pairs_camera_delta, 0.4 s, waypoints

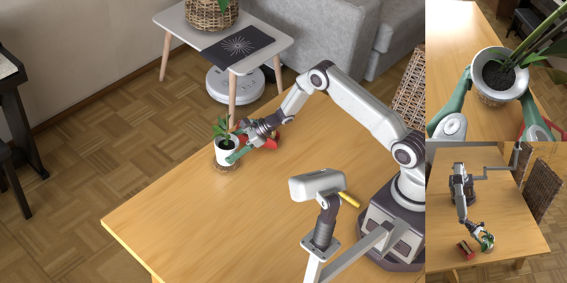R 50 25 1780, -80 50 33, -15 -71 69, 77. Camera 1375, 1 -69 -72

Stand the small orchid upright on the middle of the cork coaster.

position x=+0 y=+15 z=+15 rotation rx=+0.1 ry=+0.0 rz=+0.1 grip=-13
